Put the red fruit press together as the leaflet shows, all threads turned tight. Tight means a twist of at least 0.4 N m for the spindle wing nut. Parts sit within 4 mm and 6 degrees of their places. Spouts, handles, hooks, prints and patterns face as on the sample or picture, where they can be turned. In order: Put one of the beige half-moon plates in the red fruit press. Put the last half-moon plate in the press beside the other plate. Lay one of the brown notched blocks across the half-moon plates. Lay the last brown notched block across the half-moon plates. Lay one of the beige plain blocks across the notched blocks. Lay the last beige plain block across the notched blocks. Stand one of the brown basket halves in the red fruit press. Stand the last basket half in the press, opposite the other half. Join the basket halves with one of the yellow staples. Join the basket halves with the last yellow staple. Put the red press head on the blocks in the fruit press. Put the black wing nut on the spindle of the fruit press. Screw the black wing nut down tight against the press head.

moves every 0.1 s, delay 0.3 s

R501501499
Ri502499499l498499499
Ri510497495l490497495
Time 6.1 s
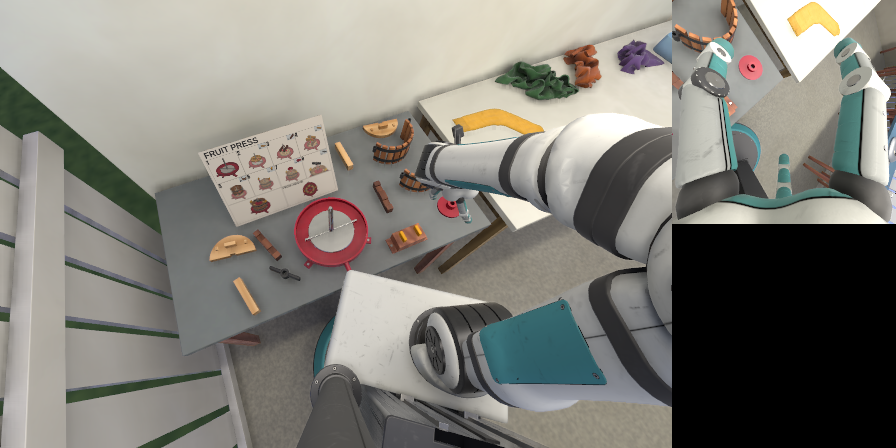C565 R581647343559573534546504411158t500410647i585472647m553573647r447573647l415472647e551529252

Ri519494489l481494489
Ri518494489l482494489
Ri516495489l484495489
Ri512496491l488496491
hold
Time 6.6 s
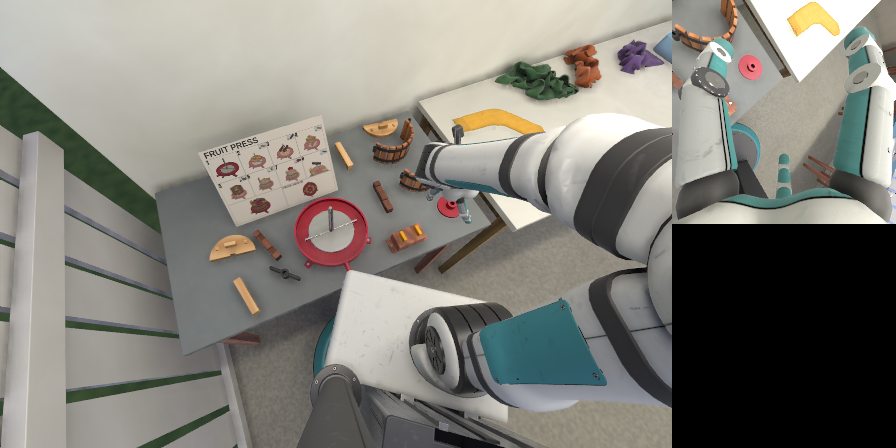C565 R581647343559573534546503411158t500410647i598468640m553573647r447573647l402468640e551529252

hold
hold
B502499504
B507497513
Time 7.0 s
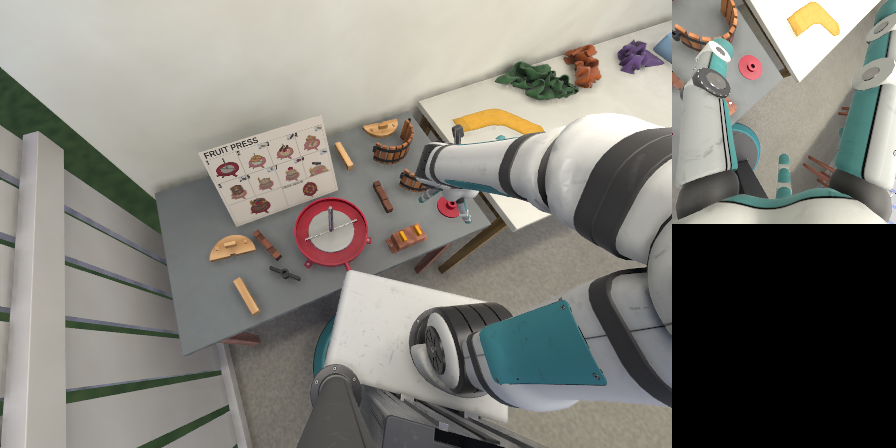C565 R581647343559573534546503411158t500410647i612463630m553573647r447573647l388463630e551529252

B514493525
B521490538
B527487549
B532485558
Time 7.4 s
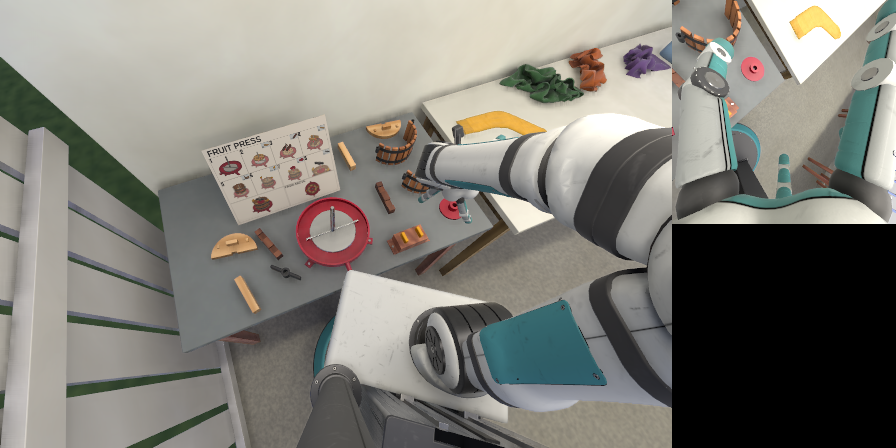C564 R581647343559573534546504411158t500410647i613463629m553573647r447573647l387463629e551529252

B536484565
R501502501 B538483571
B540483574
B540483574
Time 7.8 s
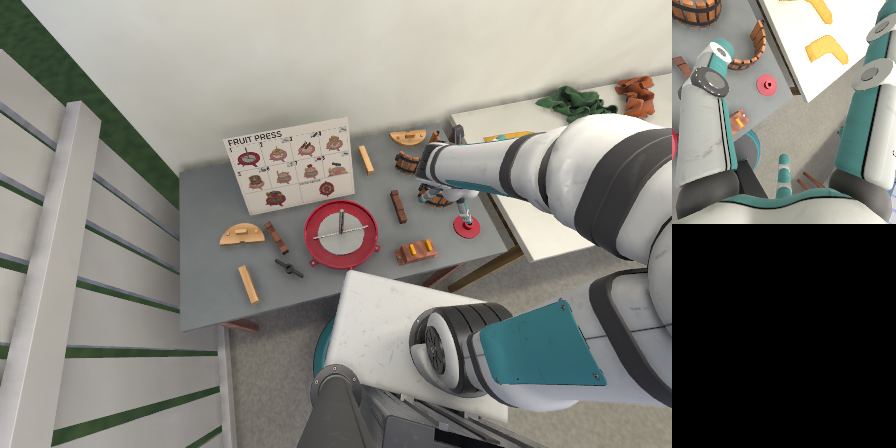C564 R581647343559573534546504411158t500410647i613463629m553573647r447573647l387463629e550529251

B539483572
B537484568
B534485562
B529487553
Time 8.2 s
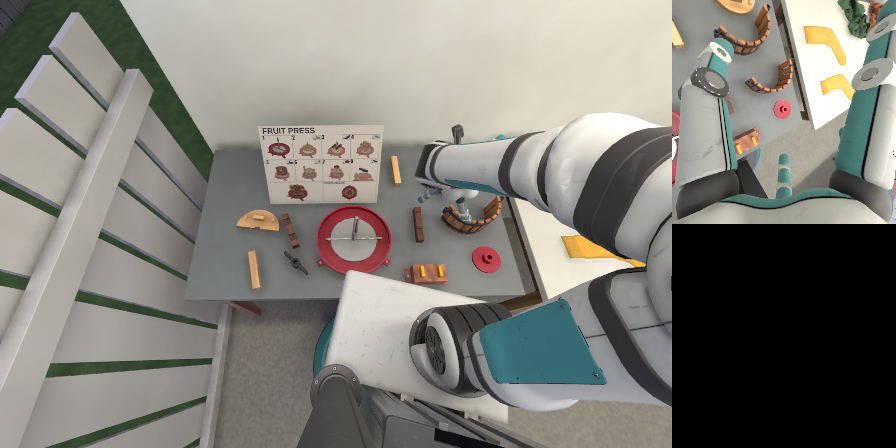C565 R581647343559573534546503411158t500410647i613463629m553573647r447573647l387463629e549529251

B523489543
B517492532
B510495520
hold
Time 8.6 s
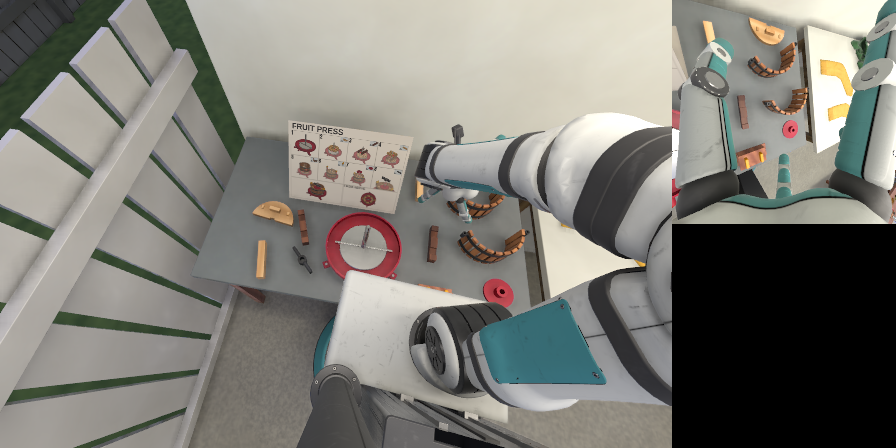C565 R581648343559573533546503411158t500410647i613463629m553573647r447573647l387463629e549529251

hold
hold
hold
hold
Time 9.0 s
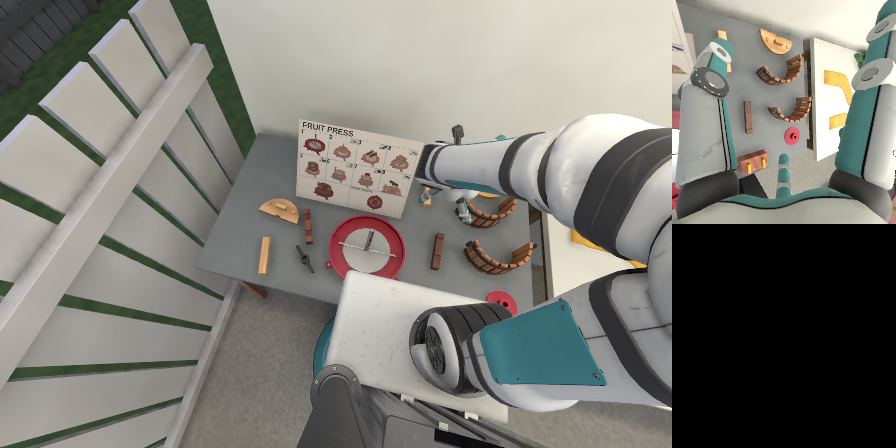C565 R581648343559573533546503411158t500410647i613463629m553573647r447573647l387463629e550529252

hold
R501506499e500505496
R501513499e500512496
R501520499e500518496
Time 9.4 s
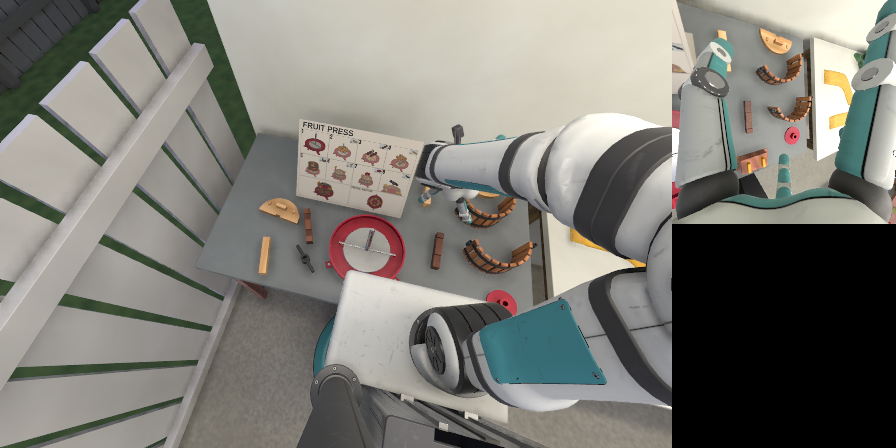C565 R581647343559573534546503411158t500410647i613463629m553573647r447573647l387463629e551529252

R501525499e500520499
R501526499e500520501
R501523500e500519498
R501520500e500520495
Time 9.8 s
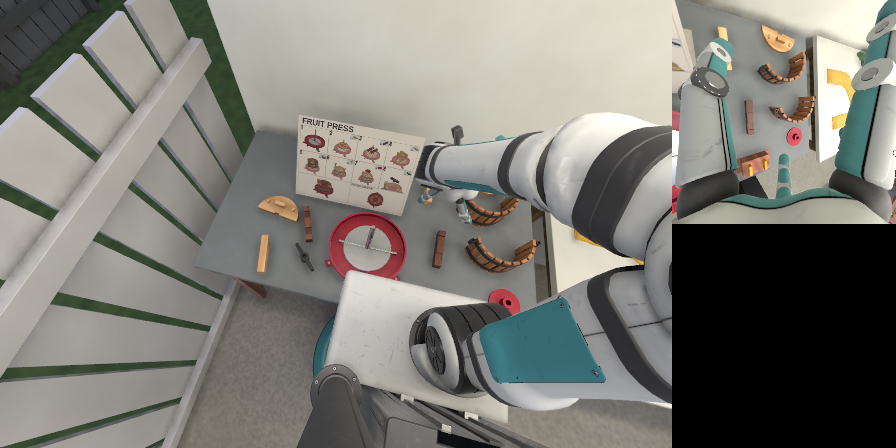C564 R581648343559573534546504411158t500410647i613463629m553573647r447573647l387463629e550528253

R501520499e501520494
R501521499e500520495
R501521500e500520496
R501520500e500520495
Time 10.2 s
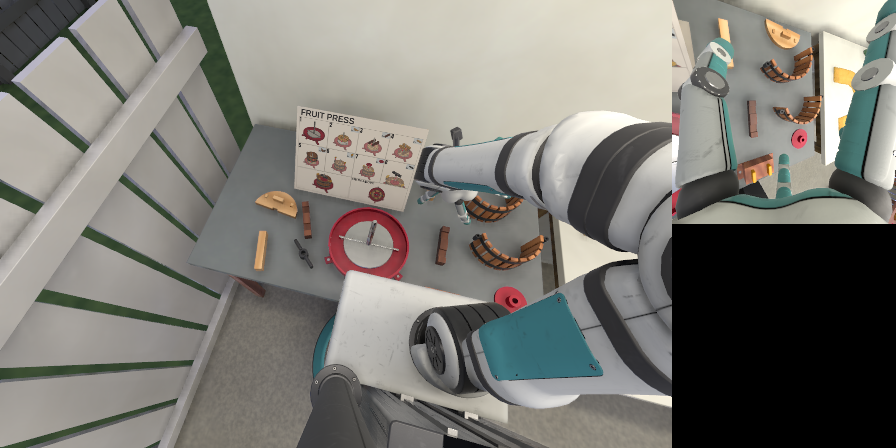C565 R581649343559573534546503411158t500410647i613463629m553573647r447573647l387463629e550528254

R501518499e501520492
R501512499e501517488
hold
hold
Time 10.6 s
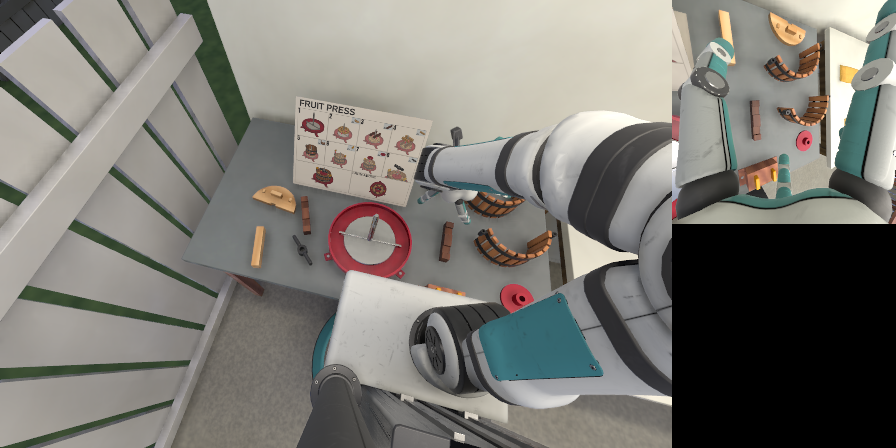C565 R581649343559573534546503411158t500410647i613463629m553573647r447573647l387463629e550528254

hold
hold
hold
R492500501500502502500t500503500m499498500r501498500
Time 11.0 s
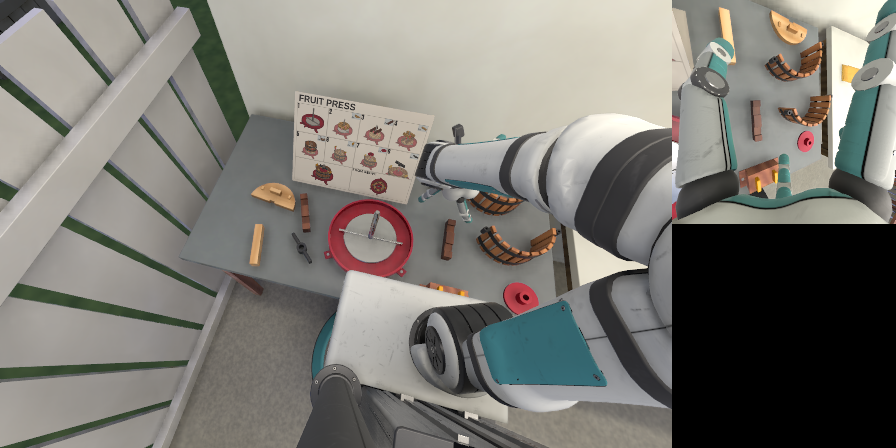C564 R581647343559573534546504411158t500410647i613463629m553573647r447573647l387463629e551529252

R482498504499504505500t500506500m497495500r503495500
R470498507499506508500t500509500m495493500r505493500
R460498509499508511500t500510500m494492500r506492500
R452499511498510513500t500509500m494492500r506492500
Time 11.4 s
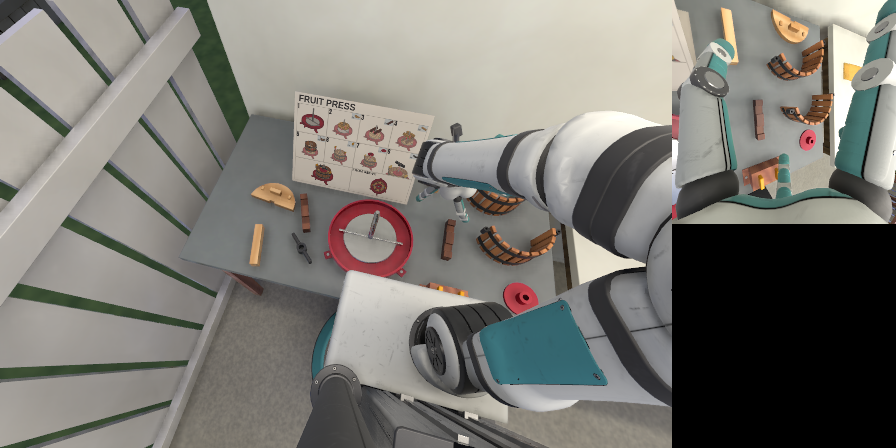C564 R578647344558574532544504410158t500412647i613463629m552572647r448571647l387463629e550529253

R449500512497511513500t500507500m494491500r506491500
R448501512496511513500t500505500m494491500r506491500
R449501512496512513500t500505500m493491500r506491500
R449501512496513512500t500506500m493491500r507491500
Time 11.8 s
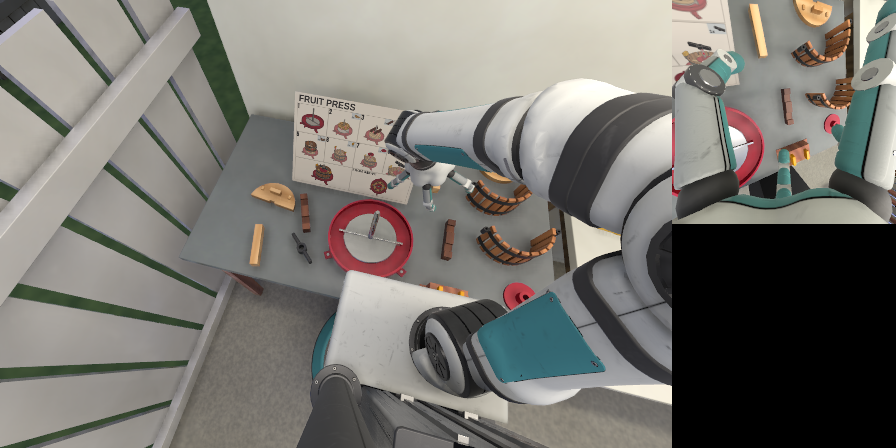C564 R559646348549584523531508405136t500424647i613463629m545562647r455562647l387463629e549529257

R448501512496513512500t500507500m493491500r507491500
R448501512495513512500t500508500m493491500r507491500
R449501512495513511500t500508500m493491500r507491500
R449501512495513511500t500508500m493491500r507491500
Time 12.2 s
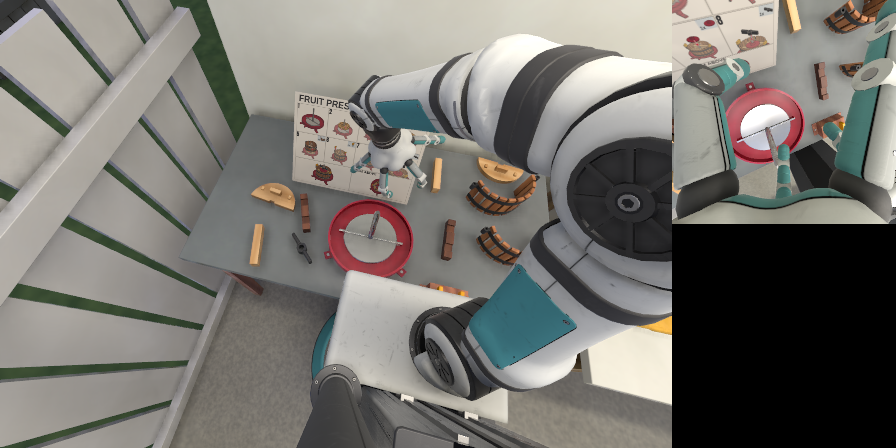C565 R536646353536593510511506401114t500431647i613463629m537551647r463551647l387463629e544531267

R449500512494513511500t500508500m493491500r507491500
R449500512493513510500t500508500m493490500r507491500
R448501511493513509500t500509500m493490500r507490500
R449501511493514509500t500510500m493490500r507490500
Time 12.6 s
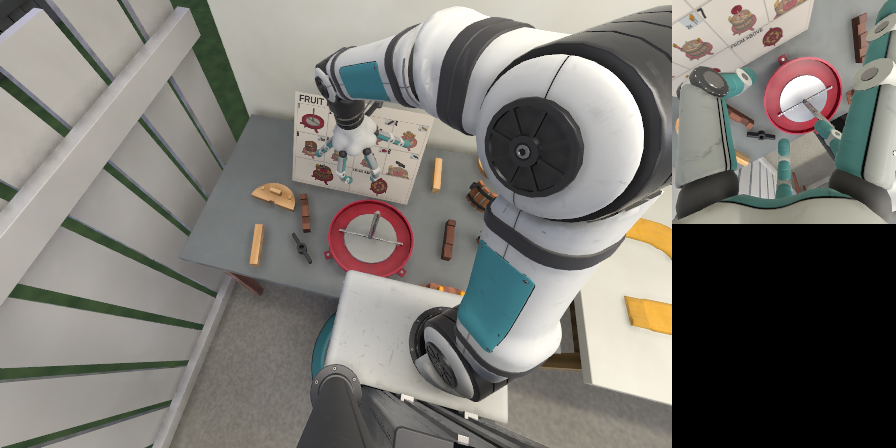C565 R512646358522598497491499400090t500441647i613463629m529540647r471540647l387463629e538535279

R450502512492513508500t500511500m493490500r507490500
R453509511493511507500t500511499m493490499r507490499
R458518509495509506500t500511499r507491499
R464528507497506504500t500511500m496495500r504495500
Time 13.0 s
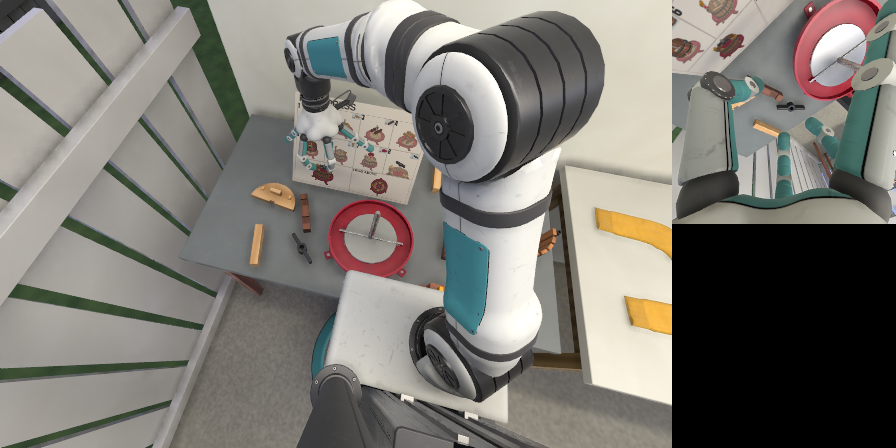C565 R489646363507598483472485405064t500452647i613463629m521529647r479529647l387463629e530542291

R468538507498503502500t500511500m497496500r503496500
R471544506t500511500
R473546505t500503499m498497499r502497499
R474547505t500511495i498501502m493490495r507490495l502501502
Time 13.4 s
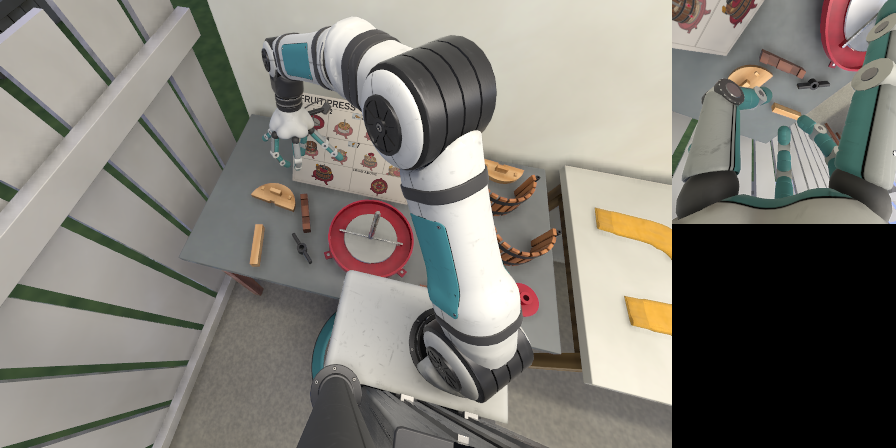C565 R470655367498597475463476410040t500466647i613463629m515521647r485520647l387463629e521553302

R474547505t500502500i500500499m501500500r499500500l500500499
R476544504t500502501i500500499m502502501r498502501l500500499
R480539503t500499502i501500499l499500499
R487530502t500505498i500500501m497496498r503496498l500500501
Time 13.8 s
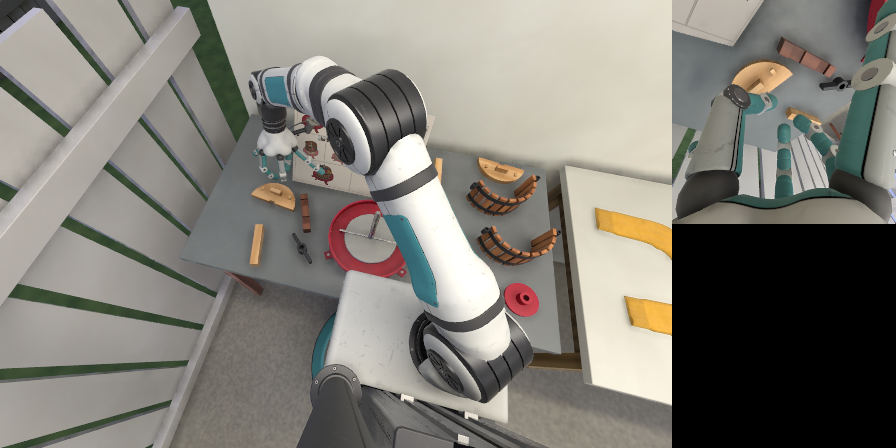C565 R457676370498597474463475411023t500476644i612464630m510514645r490514645l388464630e511567310

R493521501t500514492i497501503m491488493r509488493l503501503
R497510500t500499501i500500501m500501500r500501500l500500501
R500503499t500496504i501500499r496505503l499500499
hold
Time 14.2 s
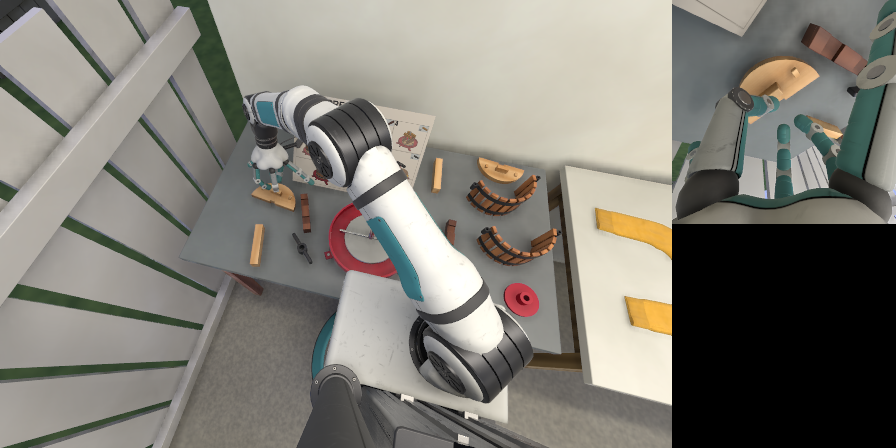C565 R450691372498597474463475411024t500479645i613463629m512515645r488515645l387463629e504581315

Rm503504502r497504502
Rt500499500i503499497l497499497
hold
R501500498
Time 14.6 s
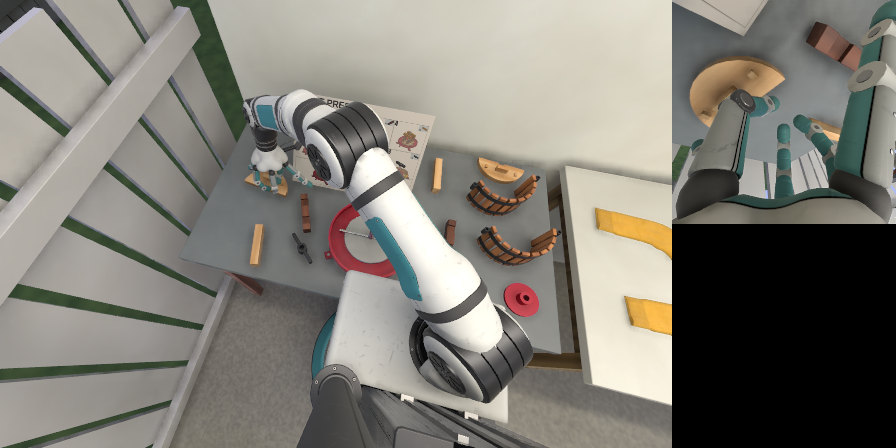C565 R449693372497597475463476411027t500478647i611464631m512517646r487517647l389464631e503583316

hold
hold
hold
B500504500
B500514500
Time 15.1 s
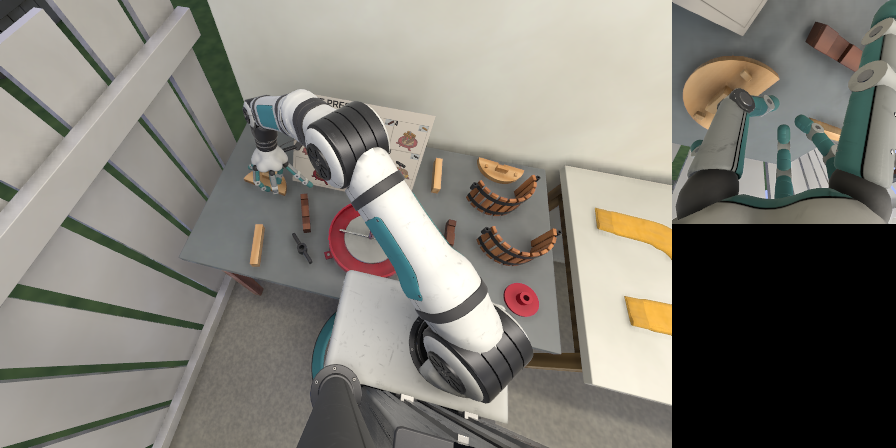C565 R449693372497597475463476411030t500477647i611464631m513518646r486518647l389464631e503583316

B500527500
B500537500
B500542500
B500542500
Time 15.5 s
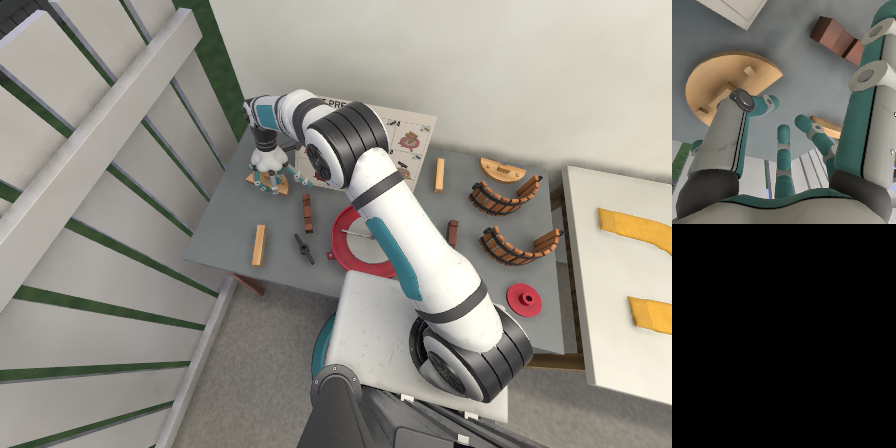C565 R448693372497597475463476411030t500477647i611464631m513518646r486518647l389464631e503583316

B500535500
B500523500
hold
hold
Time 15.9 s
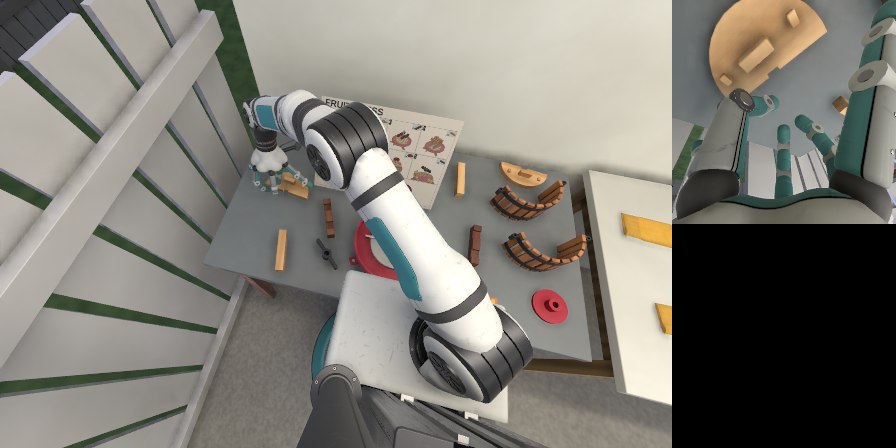C565 R449693372498597475462476411030t500477647i611464631m513518646r486518647l389464631e506583315

hold
hold
hold
hold
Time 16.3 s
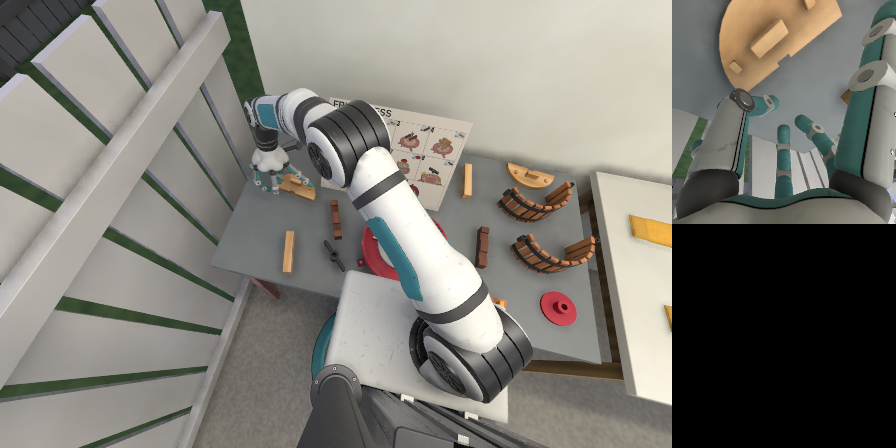C565 R450693372497597475463476411030t500477647i611464631m513518646r486518647l389464631e504582316

hold
hold
hold
hold
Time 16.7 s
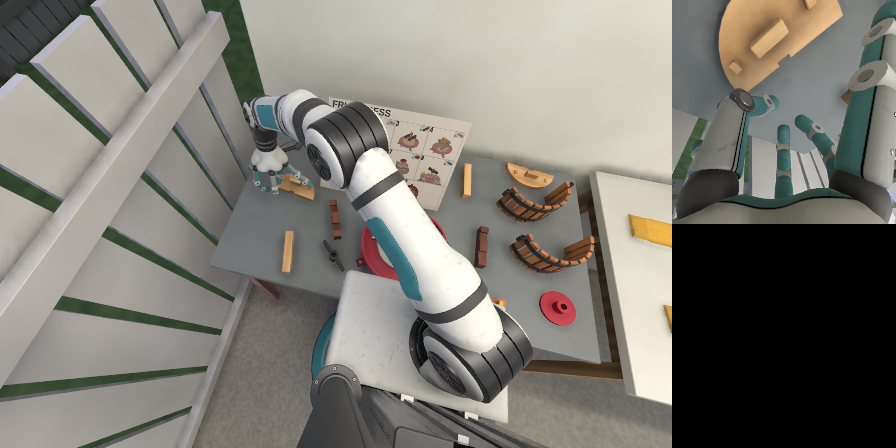C565 R449693372497597475463476411030t500477647i611464631m513518646r486518647l389464631e504583316

R507499503
R514498509500500499500
R521497514499501498500
R524498517499501498500
R524500516499501498500
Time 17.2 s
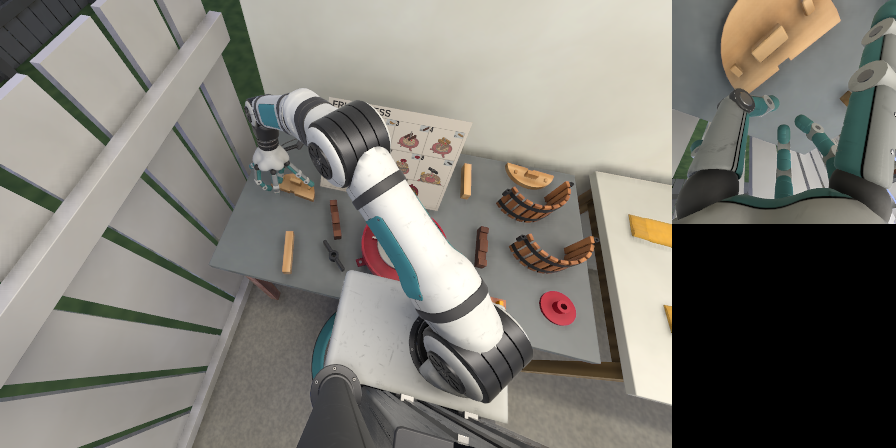C565 R451693373498597475462476411030t500477647i611464631m513518646r486518647l389464631e504583316

R521501514500501498500
R515504509500500498500
R509505505
hold
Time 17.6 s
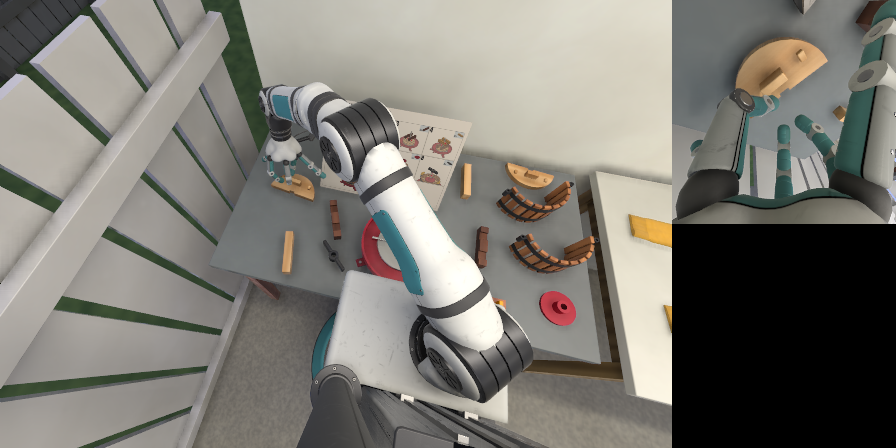C565 R461692380500596473460475412030t500477647i611464631m513518646r486518647l389464631e508585320

hold
R501500499
hold
hold
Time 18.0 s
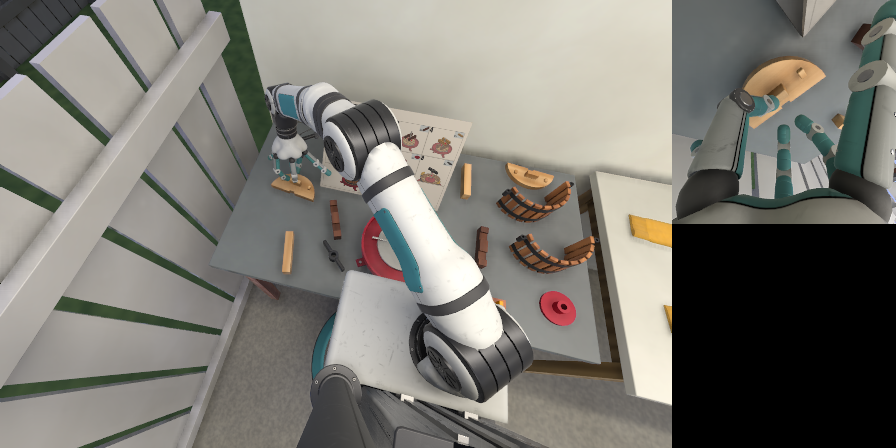C565 R464693383501596473460476412030t500477647i611464631m513518646r486518647l389464631e509587321

hold
R500505499
R500510499
R500514499
R500516499
R500515499
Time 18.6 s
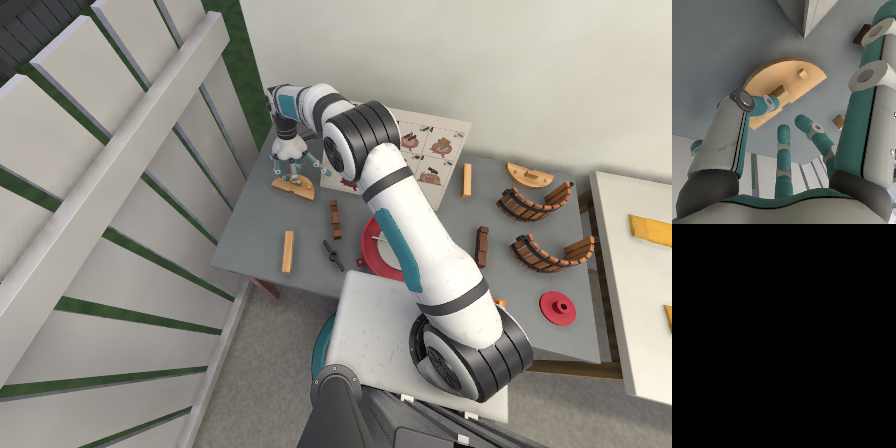C565 R464695383502596473460476412030t500477647i611464631m513518646r486518647l389464631e509588322

R501513499
R501509499
R501506499
hold
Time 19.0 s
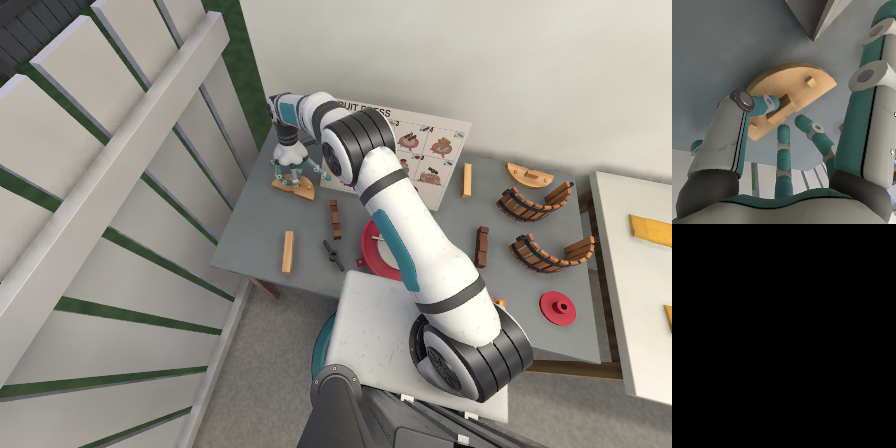C565 R464701383502596473460476412030t500477647i611464631m513518646r486518647l389464631e508592323

hold
Rt500501500i502499498m499499500r501499500l498499498
Rt500504500m498497500r503496500
Rt500504500
Rt500504500m497496500r503496500
Rt500504500m497496500r504496499
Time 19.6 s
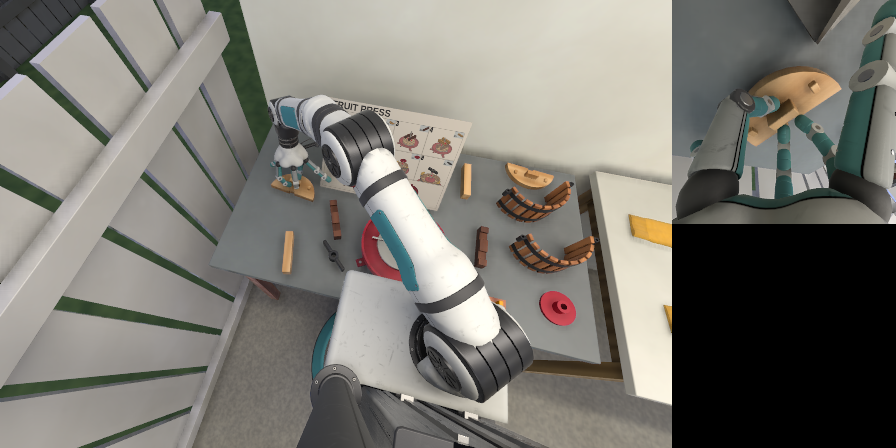C565 R464703383502596473460476411028t500478646i612464630m513518646r487518647l388464630e508594323

Rt500504500m497496500r504496500
Rt500504500m497496500r503496500
Rt500499500m497496500
Rt500503498m499498498r501497498
